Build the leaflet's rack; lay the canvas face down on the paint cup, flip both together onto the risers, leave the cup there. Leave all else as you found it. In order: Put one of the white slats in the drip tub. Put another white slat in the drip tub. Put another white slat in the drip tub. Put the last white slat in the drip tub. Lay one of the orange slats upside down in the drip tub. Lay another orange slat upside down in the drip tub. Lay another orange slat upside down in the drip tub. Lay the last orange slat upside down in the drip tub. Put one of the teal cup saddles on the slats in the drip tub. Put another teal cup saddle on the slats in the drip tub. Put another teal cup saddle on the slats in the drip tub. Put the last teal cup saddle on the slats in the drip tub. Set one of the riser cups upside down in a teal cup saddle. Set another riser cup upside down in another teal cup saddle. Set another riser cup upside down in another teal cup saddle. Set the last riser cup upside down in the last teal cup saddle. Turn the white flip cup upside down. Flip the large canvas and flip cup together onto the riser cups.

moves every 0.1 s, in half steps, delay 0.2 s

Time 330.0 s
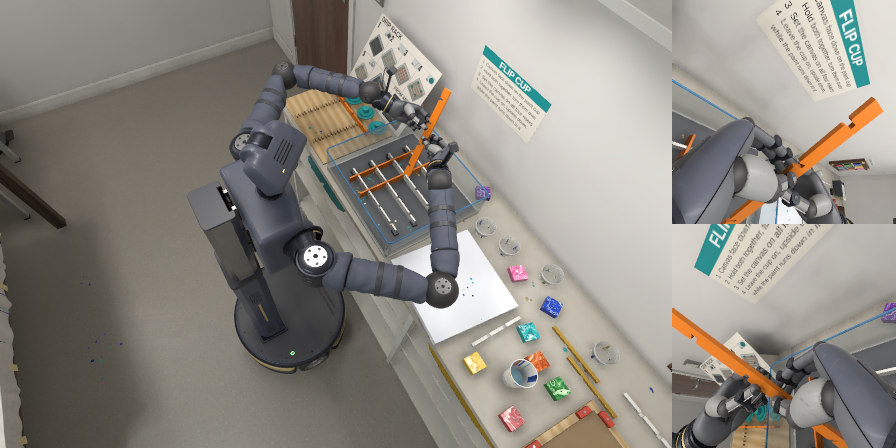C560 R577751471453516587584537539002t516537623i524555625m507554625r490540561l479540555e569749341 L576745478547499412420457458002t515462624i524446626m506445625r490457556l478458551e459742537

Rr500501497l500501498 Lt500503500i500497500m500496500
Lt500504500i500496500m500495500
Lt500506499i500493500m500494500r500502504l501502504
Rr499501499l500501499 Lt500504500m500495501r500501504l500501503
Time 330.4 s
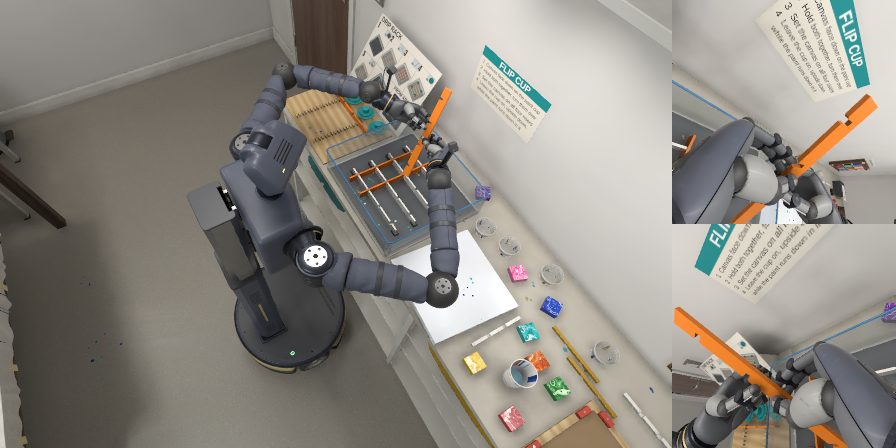C560 R576751471453516587584537539002t516537623i524555626m506553625r491540558l479540553e569749341 L576745479547499412420457458007t515466625i524444625m506443624r490457556l478458551e459743537

Lt500502500r500502507l501502506
Ll500501503
Rr500501499l500501499 Lt500499500r500500504l500500503
Lr500500502l500500502
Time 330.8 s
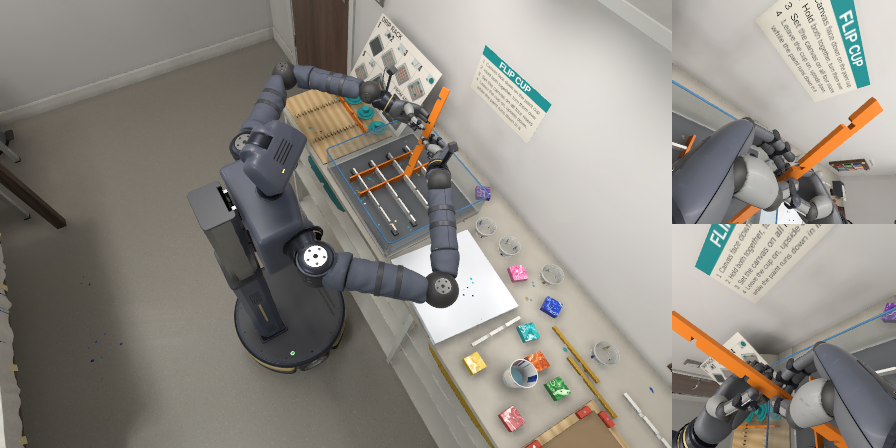C560 R576751471453516587584537539002t516537623i524555625m506553625r490541557l478541552e569749341 L576745479547499412420457458019t515471624i524437625m506437625r490459560l478460554e459743537

L497500501i499500500r500500502
L494500506
L491500515502500501500r500500502l501501502
L484502527506500501500t501495499i500502499m500502499r501500500l501500501
